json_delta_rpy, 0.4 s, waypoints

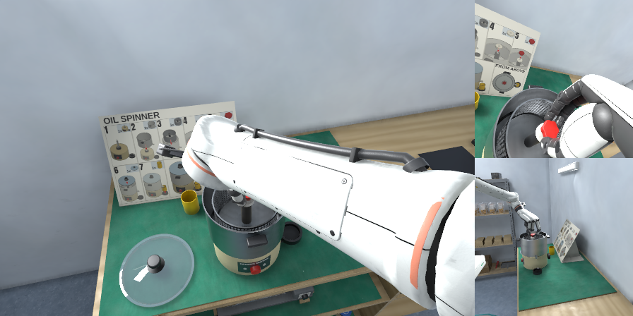R 552 196 265, 0 1 -100, 88 -48 0, 26, tips 21 41 176, 34 89 178, 9 88 177, -14 61 79, -31 59 73. Base. Camera 147 224 789, 70 -2 -71, -7 -100 -4

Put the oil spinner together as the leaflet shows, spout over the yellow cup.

{"arm": {"position": {"x": 2.1, "y": 1.9, "z": 0.0}, "rotation": {"roll": -0.4, "pitch": 0.4, "yaw": -46.6}, "grip": 0.08, "thumb": {"thumb_x": 5.0, "thumb_y": 26.3, "thumb_z": -8.1}, "index": {"index_x": -2.0, "index_y": -12.9, "index_z": -3.7}, "middle": {"middle_x": -0.4, "middle_y": -9.8, "middle_z": -4.0}, "ring": {"ring_x": -0.4, "ring_y": 0.2, "ring_z": -0.3}, "little": {"little_x": 0.9, "little_y": -0.3, "little_z": 0.7}}, "base": {"forward": 0.3, "left": 0.2, "turn_left": 0.0}}
